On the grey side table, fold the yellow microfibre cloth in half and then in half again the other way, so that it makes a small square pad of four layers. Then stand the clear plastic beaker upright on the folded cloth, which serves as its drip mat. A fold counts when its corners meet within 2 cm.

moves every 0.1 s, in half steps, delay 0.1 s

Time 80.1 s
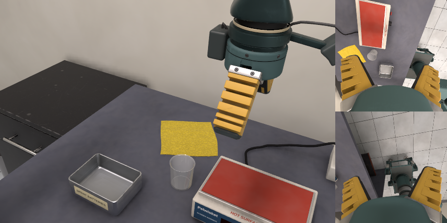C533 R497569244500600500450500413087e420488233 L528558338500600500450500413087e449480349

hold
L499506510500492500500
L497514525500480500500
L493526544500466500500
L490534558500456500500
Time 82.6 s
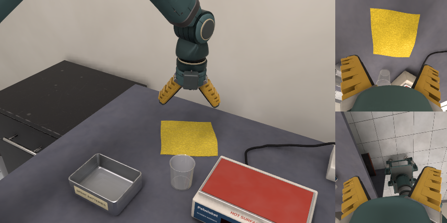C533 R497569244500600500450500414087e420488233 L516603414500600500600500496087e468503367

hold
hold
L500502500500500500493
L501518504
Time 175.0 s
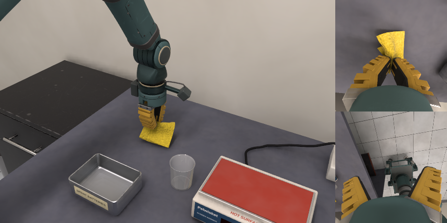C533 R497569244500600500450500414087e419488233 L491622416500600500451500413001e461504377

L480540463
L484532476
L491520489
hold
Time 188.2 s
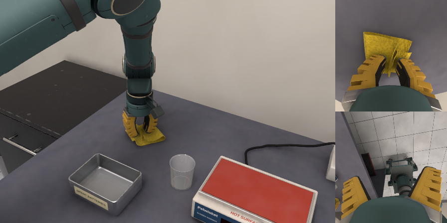C533 R497569244500600500450500414087e419488233 L485630423499600499410499457023e482520365

L503500500
L504500501501500499490
L506502503501500499492
L503502503501500499493
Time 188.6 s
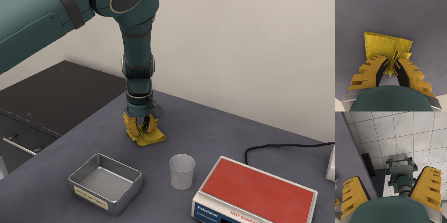C533 R497569244500600500450500414087e420488233 L485630423501600501410501457015e481520365

L501500501501500499493
L500500500500500500493
hold
hold
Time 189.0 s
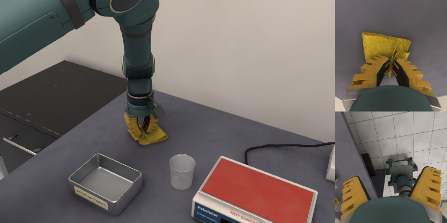C533 R497569244500600500450500414087e420488233 L486631423502600501410502457007e481520365

hold
hold
hold
hold
L504488501499494501500
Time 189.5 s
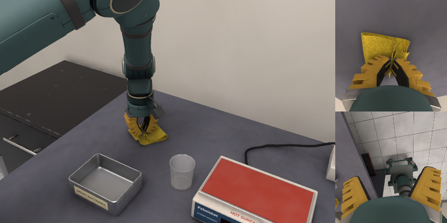C533 R497569244500600500450500414087e420488233 L486631423502600501410502457004e481520365

L510474504497490503500
L517464508500492503500e499488490
L524462513499496501500
L534466520497498506500
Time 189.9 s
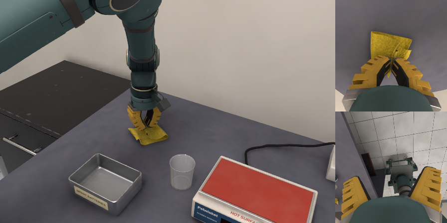C533 R497569244500600500450500414087e419488233 L489624425500600500412500452004e481518363

L544476524496500510500
L551488525493502513500
L551498528490500516500
L547510527490500518500
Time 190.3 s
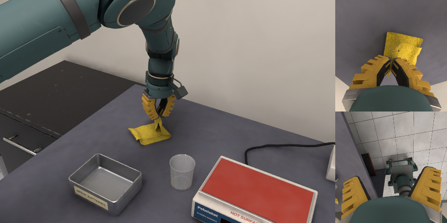C533 R497569244500600500450500414087e419488233 L499620430491599495413490453004e485527364

L545520525490500518500
L541530521492500517500
L533534518492500514500
L523534511494500509500
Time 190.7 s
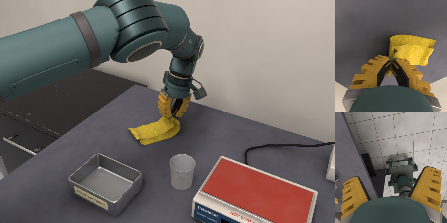C533 R497569244500600500450500414087e419488233 L507626435478597488415475454004e487544370

L514530508
L508518503
hold
hold
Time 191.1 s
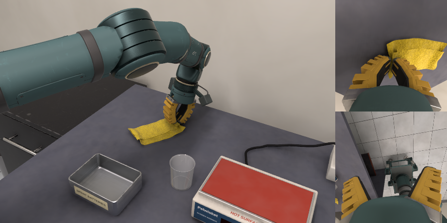C533 R497569244500600500450500414087e419488233 L509630436477597487415474454004e486549372

hold
L500496500500500500522
L500492500500500500526
L503486503
L504482504501500499529
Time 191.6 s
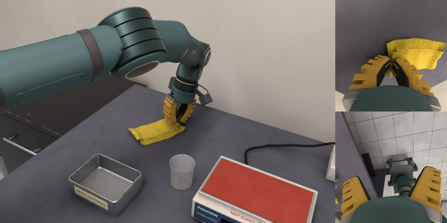C533 R497569244500600500450500414087e419488233 L509629436477597487415474454004e486548372

L503480503504494496500
L500480500508486489508
L497474497514476480500
L496466496518466476507
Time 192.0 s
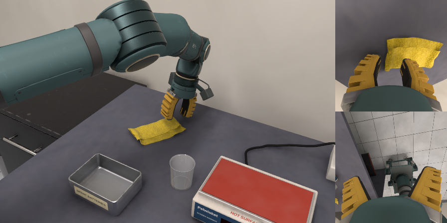C533 R497569244500600500450500414087e419488233 L510625436484598490417481447042e487541369

L490464493517458477500
L484468490514450483505
L476476487508444491500
L474482483503442497506
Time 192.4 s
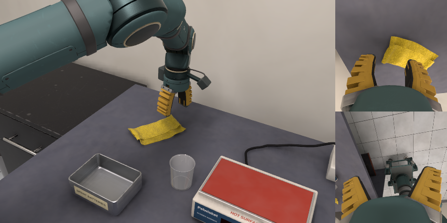C533 R497569244500600500450500414087e420488233 L507618435500600499437499422057e486529363

L472484483500442500500
L470484482500440500506e498476479
L469486480500440500500e498478479
L469486480499440501506e500482477
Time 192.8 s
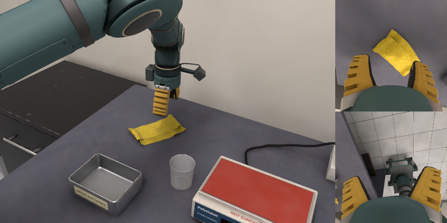C533 R497569244500600500450500414087e419488233 L501614431501600500476500403071e486524358

L472484480499440501500
L472484480500440500506
L470486482500442500500
L472486483499446501503
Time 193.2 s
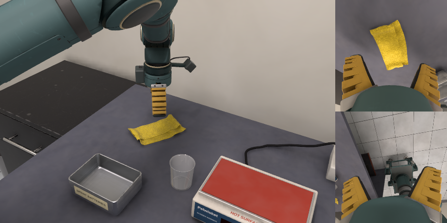C533 R497569244500600500450500414087e419488233 L495611427501600500519500402084e487520353

L477488486499456501500
L483492489500468500500
L491496494500482500500
hold
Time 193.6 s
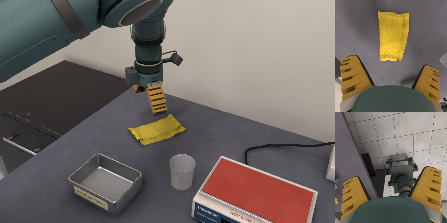C533 R497569244500600500450500414087e419488233 L490609424501600500547500412087e487519350

hold
hold
L507516496503500503481
L517530491507500504460
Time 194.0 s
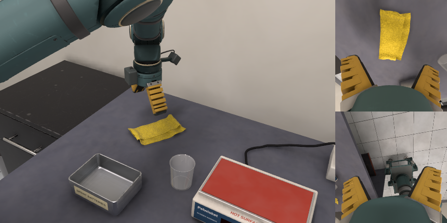C533 R497569244500600500450500414087e419488233 L490609424500600500548500412087e487520350

L525540489511500506460
L525540489511498506460
L525542489511498506500
L524540490510498504460
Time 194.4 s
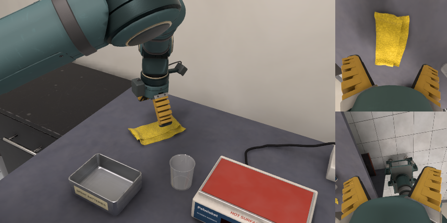C533 R497569244500600500450500414087e419488233 L495616422497600506549507413079e491525346

L525542489509498506460
L524542490509498506460
L514536494507500504470
L506532497
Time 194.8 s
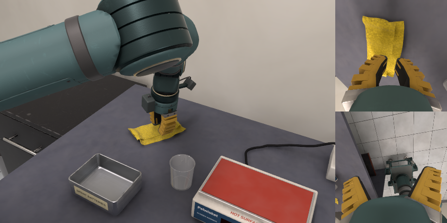C533 R497569244500600500450500414087e419488233 L500626420492599513549516414003e495535341

L500530500
L500528500
L500516500
hold
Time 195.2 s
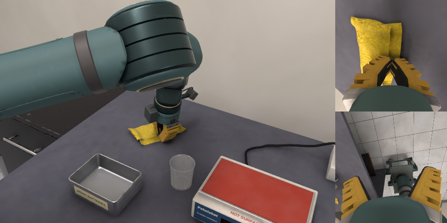C533 R497569244500600500450500414087e419488233 L500631420492599514549517414000e496538342

hold
L497506506487500493513
L494504511477500486521
L493502513480500489500
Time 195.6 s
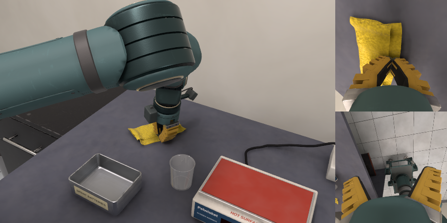C533 R497569244500600500450500414087e419488233 L500631420495600509550510414000e494536347

L494500509490500496526
L497502503
L497502506500500500504
L496502507
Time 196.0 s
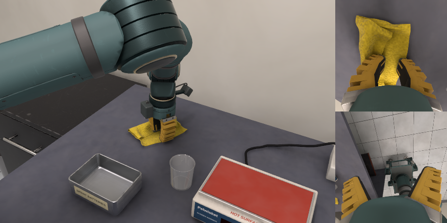C533 R497569244500600500450500414087e419488233 L499631422499600502550503413031e493536351

L496502507499500499503
L497504506
L497504506
hold
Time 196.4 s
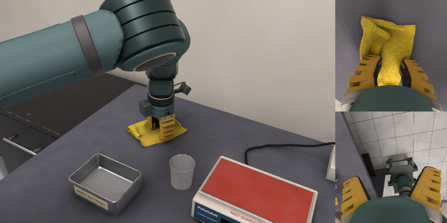C533 R497569244500600500450500414087e419488233 L498631423500600502550502413037e493536352

hold
hold
L497504506500500500504
L494504509500500500510
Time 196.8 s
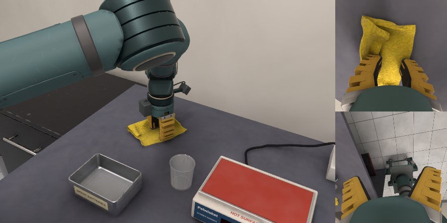C533 R497569244500600500450500414087e419488233 L498631424500600501550501413037e493536353

L494504509
L494504509500500500515
L494504509
L496504507499500501505
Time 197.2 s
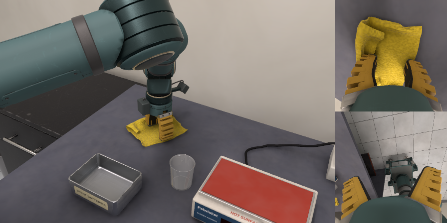C533 R497569244500600500450500414087e419488233 L497631426500600501550501413054e492536354

L494504509
L496504510500500500504
L496504510
L494502509500500500503
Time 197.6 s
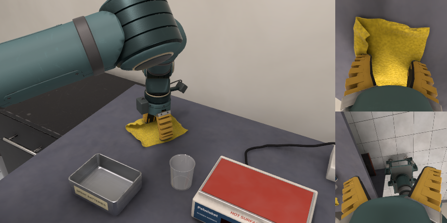C533 R497569244500600500450500414087e419488233 L496632427500600501550501413065e492537356

L494504509
L496504507
L497504506
hold
